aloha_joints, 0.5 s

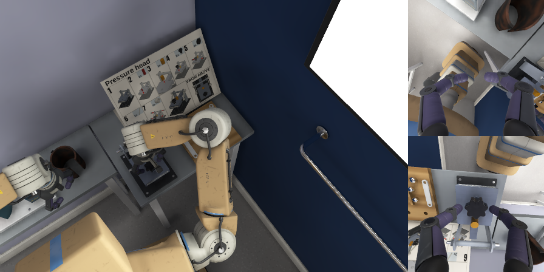R joints 131 23 -120 112 -64 28 74, 367 -203 965, 0 0 -100, -21 98 0, 51, tips 0 -34 146, 0 34 146. L joints 126 3 -99 89 -84 34 -50, 367 75 1025, 0 0 -100, 70 -71 0, 27, tips 0 22 130, 0 -21 131. Torso joints 450. Base. Camera -68 -207 2080, 37 -17 -91, -42 -91 0
[2.202, 0.047, -1.723, 1.558, -1.461, 0.590, -0.864, 0.22, 0.000, 0.022, 0.130, 0.000, -0.021, 0.131, 2.291, 0.408, -2.101, 1.963, -1.120, 0.483, 1.290, 0.41, 0.000, -0.034, 0.146, 0.000, 0.034, 0.146, 0.450, 0.000, 0.000, 0.000]

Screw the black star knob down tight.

[2.204, 0.047, -1.722, 1.557, -1.463, 0.592, -0.866, 0.22, 0.000, 0.022, 0.130, 0.000, -0.021, 0.131, 2.359, 0.375, -2.201, 1.977, -1.010, 0.509, 0.137, 0.41, 0.000, -0.034, 0.146, 0.000, 0.034, 0.146, 0.449, 0.000, 0.000, 0.000]
